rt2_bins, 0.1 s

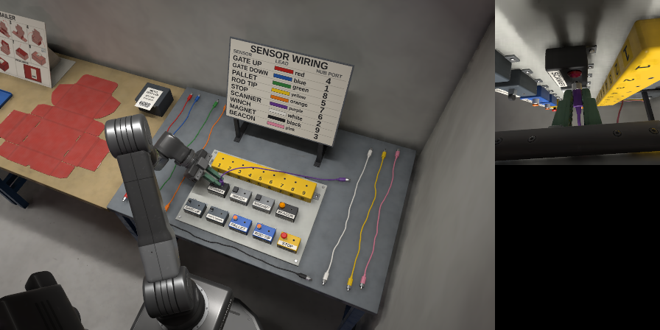R 506 59 889, -4 -76 -65, 100 -6 1, 13. Base. Camera -119 -367 2116, 49 24 -84, 34 -94 -6

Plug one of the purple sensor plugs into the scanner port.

0 128 128 127 128 128 128 255 128 128 128
